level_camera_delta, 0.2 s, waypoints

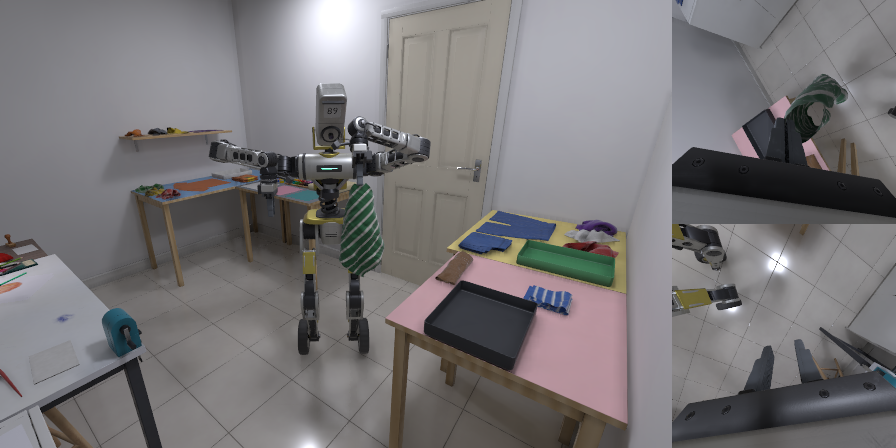R -264 397 1245, 0 100 -8, 4 -8 -100, 30. L 80 255 1130, 1 87 -50, -1 50 87, 2. Base. Camera 1429, -1 34 94, 100 2 0

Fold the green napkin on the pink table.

R500500500500500500500 L500500500500500500498 B500500574
